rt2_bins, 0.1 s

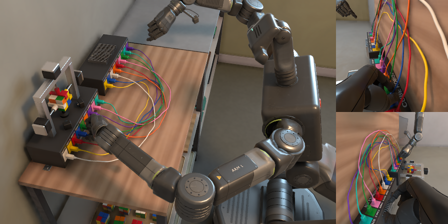R 649 -283 145, 76 6 -65, -8 100 0, 12, tips 15 28 124, 15 66 125, 7 43 74, -10 41 66, -22 39 60. L 736 223 40, 76 0 -65, 0 100 0, 0, tips 18 -43 124, 20 -52 126, 6 -43 70, -10 -40 62, -21 -39 56. Base. Camera 285 922 930, 16 -69 -70, -97 -23 0

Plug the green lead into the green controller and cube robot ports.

0 128 128 128 128 128 128 224 128 128 128 128 128 128 128 128 128 128 128 128 128 128 128 125 127 127 128 128 128 255 128 133 129 127 123 130 128 128 128 127 128 129 128 128 128 128 128 128
